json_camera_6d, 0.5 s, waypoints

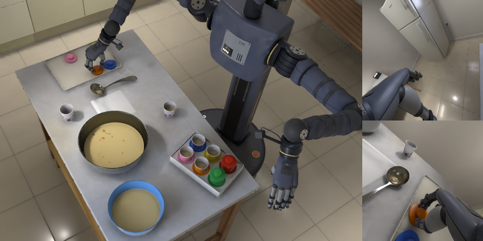R -410 -258 2011, -8 59 80, -82 42 -39, 26, tips 15 26 125, 23 66 126, 7 68 125, -10 40 66, -21 39 59. L 297 224 1339, -7 59 80, 17 -79 59, 96, tips 15 12 123, 21 -106 124, 4 -106 125, -13 -107 122, -28 -104 102. Base. Camera 1522, 8 -59 -80
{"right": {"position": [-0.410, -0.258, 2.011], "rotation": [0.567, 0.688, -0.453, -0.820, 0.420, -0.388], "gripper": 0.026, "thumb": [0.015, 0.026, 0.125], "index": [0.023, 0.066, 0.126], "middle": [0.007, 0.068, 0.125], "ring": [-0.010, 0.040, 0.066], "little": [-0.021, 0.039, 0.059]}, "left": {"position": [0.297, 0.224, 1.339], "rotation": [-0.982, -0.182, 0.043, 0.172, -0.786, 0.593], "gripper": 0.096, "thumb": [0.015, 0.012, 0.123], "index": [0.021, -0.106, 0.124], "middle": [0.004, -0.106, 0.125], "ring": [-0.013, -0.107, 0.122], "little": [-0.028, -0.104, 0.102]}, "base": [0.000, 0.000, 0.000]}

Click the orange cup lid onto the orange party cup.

{"right": {"position": [-0.409, -0.259, 2.009], "rotation": [0.567, 0.688, -0.453, -0.820, 0.420, -0.388], "gripper": 0.009, "thumb": [0.016, 0.035, 0.122], "index": [0.023, 0.062, 0.125], "middle": [0.007, 0.064, 0.124], "ring": [-0.010, 0.040, 0.063], "little": [-0.021, 0.039, 0.056]}, "left": {"position": [0.296, 0.224, 1.339], "rotation": [-0.982, -0.182, 0.044, 0.172, -0.787, 0.593], "gripper": 0.096, "thumb": [0.015, 0.012, 0.123], "index": [0.021, -0.106, 0.124], "middle": [0.004, -0.106, 0.125], "ring": [-0.013, -0.107, 0.122], "little": [-0.028, -0.104, 0.102]}, "base": [0.000, 0.000, 0.000]}
